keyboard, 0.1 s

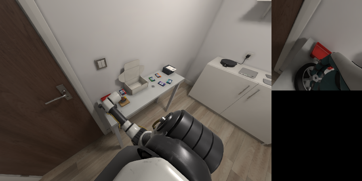R -215 667 471, 0 100 0, -61 0 79, 13, tips 15 32 124, 23 59 125, 6 61 126, -11 43 56, -22 42 51. Base. Head -48 45. Camera 708, 0 71 71, 100 -1 0

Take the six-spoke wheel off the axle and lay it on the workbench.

> z6 thumb 0 -3 0 index 0 2 0 middle 0 2 0
